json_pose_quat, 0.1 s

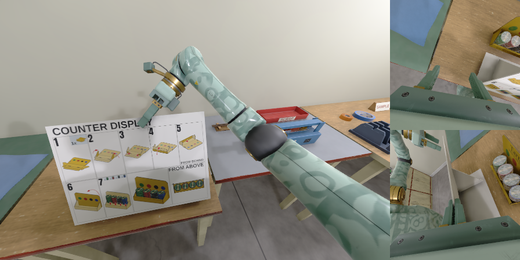R 468 129 1142, -44 65 -61, 86 12 -49, 3. L 333 500 1098, 32 9 -94, 26 -97 -1, 70. Base. Camera 160 -4 1363, 77 -4 -64, -5 -100 0
{"right": {"position": [0.468, 0.129, 1.142], "rotation": [0.434, -0.661, -0.608, -0.066], "gripper": 0.003}, "left": {"position": [0.333, 0.500, 1.098], "rotation": [0.026, -0.978, -0.126, -0.166], "gripper": 0.070}, "base": [0.000, 0.000, 0.000]}

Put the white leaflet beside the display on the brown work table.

{"right": {"position": [0.480, 0.154, 1.127], "rotation": [0.434, -0.662, -0.607, -0.066], "gripper": 0.000}, "left": {"rotation": [0.025, -0.978, -0.126, -0.166]}}
